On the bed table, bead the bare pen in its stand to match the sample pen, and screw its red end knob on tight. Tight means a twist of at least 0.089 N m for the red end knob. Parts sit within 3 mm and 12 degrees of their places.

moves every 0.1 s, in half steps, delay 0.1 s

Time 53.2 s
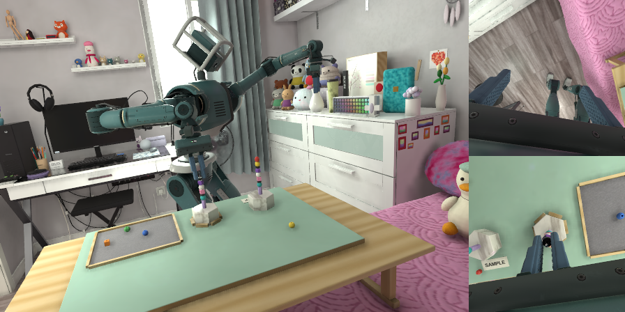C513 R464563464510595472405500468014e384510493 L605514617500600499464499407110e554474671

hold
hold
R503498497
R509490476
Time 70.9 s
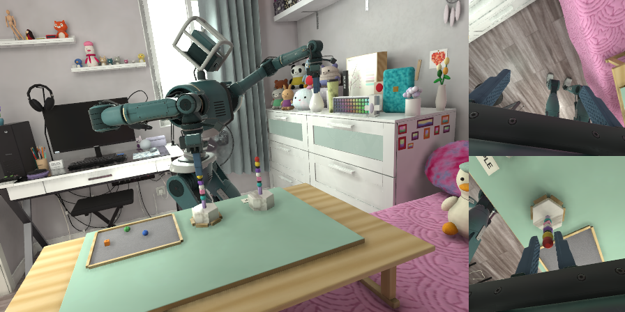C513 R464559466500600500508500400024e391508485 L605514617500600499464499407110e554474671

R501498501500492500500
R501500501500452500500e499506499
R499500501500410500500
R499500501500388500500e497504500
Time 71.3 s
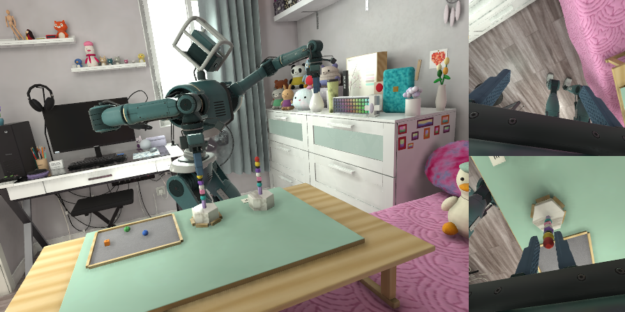C513 R464559466500600500531500405024e391508485 L605514617500600499464499407110e554474671

R500498500500382500500
R500498500500382500500e499504499
R500500500500384500500
R500500500500382500500e497504500
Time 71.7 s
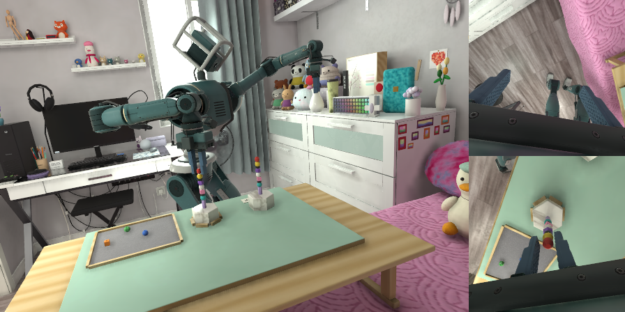C513 R464558466500600500596500471024e391509485 L605514617500600499464499407110e554475670

R500500500500384500500
R500500500501384499500e499506501 Le501500501
R500500500501384499500
R499500499500384500500e499504501
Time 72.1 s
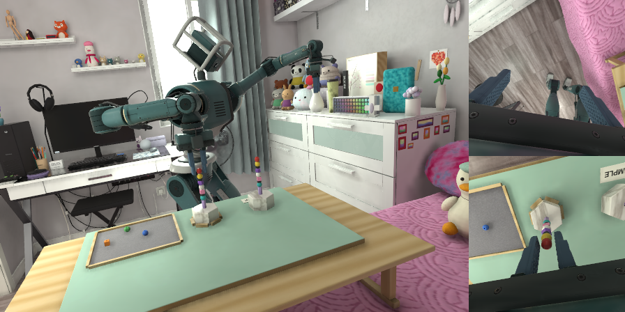C513 R464558466500600500589500545024e391509485 L605514617500600499464499407110e554475670

R499500499500384500500
R500498500499382499500e499502501
R500498500499384499500
R500500500500384500500e503504500
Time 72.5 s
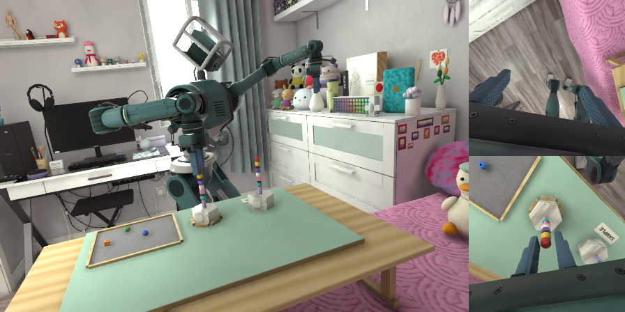C513 R464558466500600500524500597024e391510485 L605514617500600499464499407110e554475671

R501500499500382500500
R500500500500384500500e500504500
R500500500500384500500
R500498500500382500500e500506500
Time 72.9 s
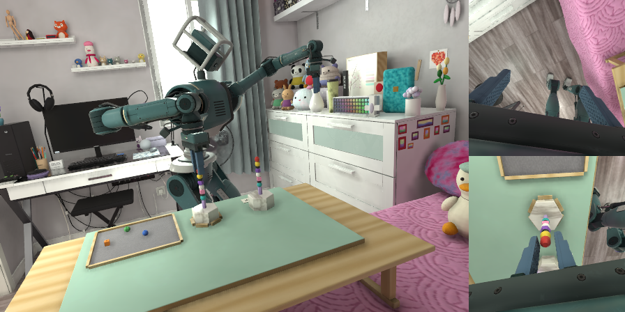C513 R464558466500600500442500582024e391510485 L605514617500600499464499407110e554474671

R500498500500384500500
R500500500500382500500e500504500
R500500500500382500500
R500500500500384500500e500504500
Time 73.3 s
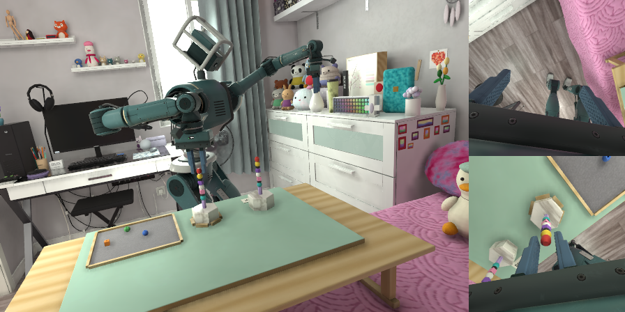C513 R464558466500600500400500499024e391511485 L605514617500600499464499407110e554474671

R500500500500384500500
R500500500500384500500e500500500
R500498500500390500500
R500498500500430500500
